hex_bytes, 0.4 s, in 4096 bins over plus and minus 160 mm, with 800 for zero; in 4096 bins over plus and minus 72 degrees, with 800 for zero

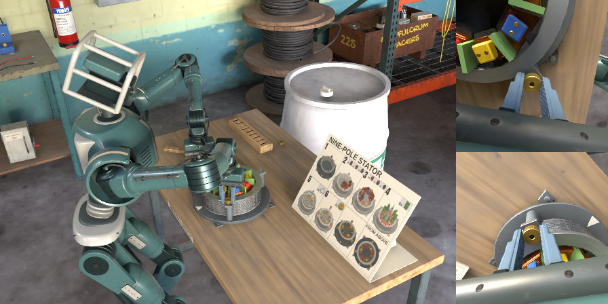R -52 1029 1346, 0 100 0, -98 0 22, 24. L -153 1029 1547, 0 100 1, -99 0 -16, 24. Base. Camera 1130, -3 53 85, 100 5 0

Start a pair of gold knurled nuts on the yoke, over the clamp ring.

7F780B80180380DD8DFFF7FF7FC8027FB806D91FED800800800
